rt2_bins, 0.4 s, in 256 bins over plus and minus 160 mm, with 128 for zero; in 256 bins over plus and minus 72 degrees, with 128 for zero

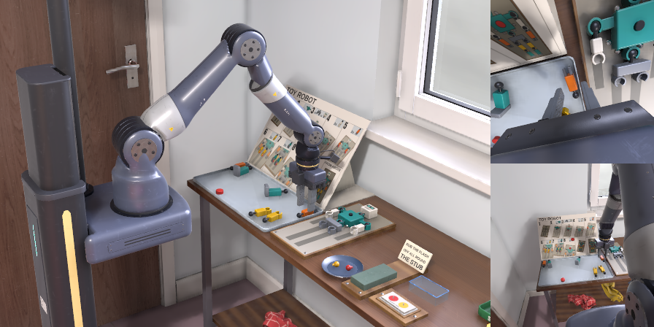R 543 -75 43, -1 0 -100, 8 -100 0, 36. Base. Camera -629 -1614 1032, 48 77 -41, 85 -53 0

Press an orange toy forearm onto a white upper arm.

0 128 128 117 128 128 128 171 128 128 128
